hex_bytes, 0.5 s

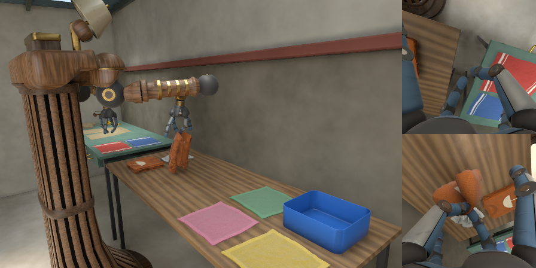R -160 363 1718, -10 99 8, -77 -13 62, 0, tips 0 -11 177, 116 0 177, 0 7 174, -116 0 177. L -737 410 2067, 0 100 0, -99 0 -11, 16, tips 0 18 179, 146 0 157, 0 -18 179, -146 0 158. Base. Camera 649, -1 22 98, 100 4 0

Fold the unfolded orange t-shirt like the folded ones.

7BA909762855824657FFF800800800800800800800800800800800800800800800800800800EB3800800800800800800800800800800800800800800800
